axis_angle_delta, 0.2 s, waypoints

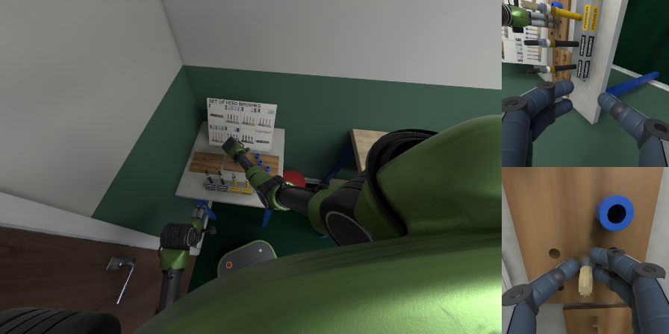R 660 -163 37, 0 0 -100, -89 46 0, 12, tips 0 -16 145, 12 12 146, -12 14 147. L 350 93 193, 67 -33 -66, -60 29 -75, 26, tips 0 22 145, 12 -21 147, -12 -21 147. Base. Head -22 60. Camera 95 -25 924, 46 -19 -87, -38 -92 0

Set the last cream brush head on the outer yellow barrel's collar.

right position: -1.3 0.0 4.1; rotation: 0.60 0.77 0.20 0.1; gripper: 0.9; thumb: 0.0 0.2 0.0; index: 0.0 -0.1 0.0; middle: 0.0 -0.2 -0.1
left position: 0.0 -0.1 0.0; rotation: 0.03 -1.00 0.01 0.1; gripper: 2.6; thumb: 0.0 0.0 0.0; index: 0.0 0.0 0.0; middle: 0.0 0.0 0.0
base: 0.0 0.0 0.0
head: 0.2 -0.1
